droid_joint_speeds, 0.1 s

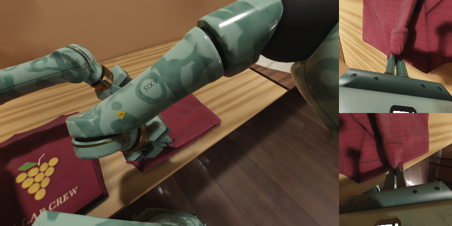R joints 126 -18 -108 106 -119 115 41, 358 37 86, 34 -42 -84, 53 -65 54, 7. L joints 86 59 -74 120 98 -73 -61, 530 177 86, 35 -43 -84, -53 65 -55, 6. Torso joints 212. Base. Head 6 53. Camera 197 8 437, 60 6 -80, 10 -99 0

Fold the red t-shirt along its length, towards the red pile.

[-0.12, -0.23, -0.06, -0.18, -0.03, -0.02, 0.08, 0.94, -0.19, 0.20, 0.01, 0.09, -0.11, 0.18, -0.18, 0.94, 0.000, 0.000, 0.000, 0.00, 0.00, 0.00]
